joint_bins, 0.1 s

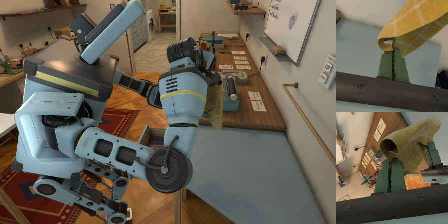R joints 108 36 -44 114 70 -89 121, 551 -115 1167, 61 45 -65, -52 -39 -76, 2. L joints 79 20 -68 116 -5 -66 66, 564 -42 968, 87 -43 -25, -42 -90 10, 2. Torso joints 394. Base. Camera 312 -733 1459, 10 83 -55, 99 -14 -4

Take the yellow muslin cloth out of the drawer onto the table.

127 132 128 130 131 131 127 6 136 131 125 129 138 128 121 0 128 128 128 128
